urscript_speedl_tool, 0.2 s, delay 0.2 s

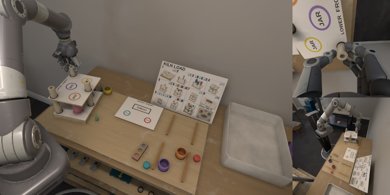R -401 661 959, 0 100 8, -89 -4 45, 31, tips 0 -26 177, 30 18 176, 0 28 180, -30 18 177. Base. Camera 1711, 5 67 74, 100 -8 0

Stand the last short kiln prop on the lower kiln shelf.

speedl(in_tool([0.001, 0.001, 0.006, 0.00, 0.00, 0.00]), a=5)
rq_move(163)
set_thumb([0.000, -0.060, 0.004])
set_index([0.000, 0.067, 0.005])
set_middle([0.000, 0.051, -0.002])
set_ring([0.000, 0.072, 0.005])
set_base([0.000, 0.000, 0.00])
